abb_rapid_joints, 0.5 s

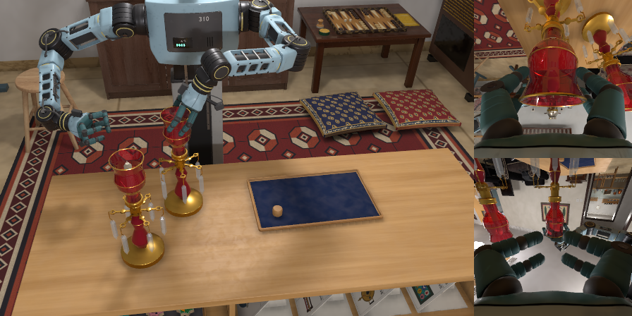R joints -33 69 8 99 -11 63 -26, 409 -290 257, 40 92 -1, -92 40 0, 24, tips 19 -20 109, 19 20 109, -19 20 109, -19 -20 109. L joints 85 20 -76 84 -80 73 58, 496 -67 336, -2 -54 -84, 100 -6 1, 67, tips 18 41 131, 19 -42 131, -19 -49 131, -19 48 131. Torso joints 729. Base. Camera 1660 -7 1118, -78 8 -62, 10 100 1
T_ROB_R: MoveAbsJ [-33.4,69.2,7.6,98.7,-11.0,62.9,-25.9], vmax, fine, tool0;
T_ROB_R: g_MoveTo 23.6;
T_ROB_R: Set_thumb [18.6,-19.8,109.2];
T_ROB_R: Set_index [18.6,20.0,109.3];
T_ROB_R: Set_middle [-18.6,19.7,108.9];
T_ROB_R: Set_ring [-18.6,-19.9,109.0];
T_ROB_L: MoveAbsJ [84.9,20.3,-76.4,84.0,-79.6,72.6,58.1], vmax, fine, tool0;
T_ROB_L: g_MoveTo 67.0;
T_ROB_L: Set_thumb [18.5,41.0,130.7];
T_ROB_L: Set_index [18.6,-42.2,131.1];
T_ROB_L: Set_middle [-18.6,-48.9,130.6];
T_ROB_L: Set_ring [-18.6,47.9,130.9];
Set_torso [729.1];
Set_base [0.0,0.0,0.0];

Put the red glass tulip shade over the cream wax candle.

T_ROB_R: g_MoveTo 23.2;
T_ROB_R: Set_thumb [18.6,-19.5,109.1];
T_ROB_R: Set_index [18.6,20.0,109.2];
T_ROB_R: Set_middle [-18.6,19.7,108.8];
T_ROB_R: Set_ring [-18.6,-19.4,108.9];
T_ROB_L: MoveAbsJ [84.9,20.2,-76.4,83.7,-79.6,72.7,58.0], vmax, fine, tool0;
T_ROB_L: g_MoveTo 100.9;
T_ROB_L: Set_thumb [18.5,58.9,130.8];
T_ROB_L: Set_index [18.6,-57.9,131.4];
T_ROB_L: Set_middle [-18.6,-61.2,131.0];
T_ROB_L: Set_ring [-18.6,61.5,131.2];
Set_base [-0.1,0.1,0.0];
